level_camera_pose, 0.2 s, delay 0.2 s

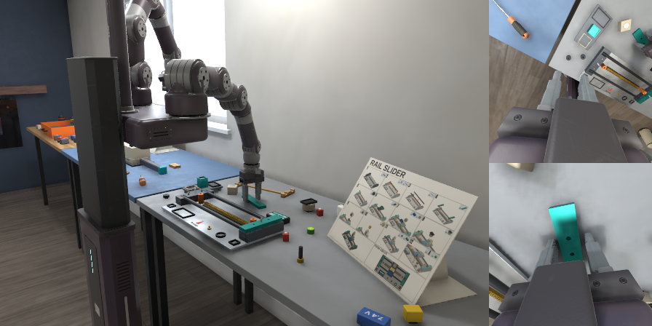R 26 551 1572, 0 100 0, 90 0 44, 48. L -305 179 1707, 0 100 0, 85 -1 -53, 32. Base. Camera 567, 0 24 97, 100 1 0
R506638643500600500590500544048 L424545677500600500585499447032 B500500500

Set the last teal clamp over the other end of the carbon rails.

R506638643500600501590500544011
